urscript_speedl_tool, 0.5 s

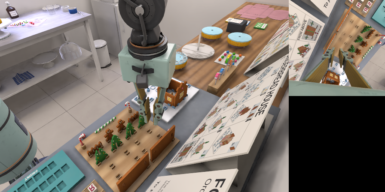R -1 430 373, 1 100 2, -94 0 34, 18. Base. Camera 1494, -4 67 74, 100 6 0

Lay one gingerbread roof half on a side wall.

speedl(in_tool([0.239, 0.013, 0.046, 0.01, 0.00, 0.67]), a=5)
rq_move(229)
set_base([0.000, 0.000, 0.000])
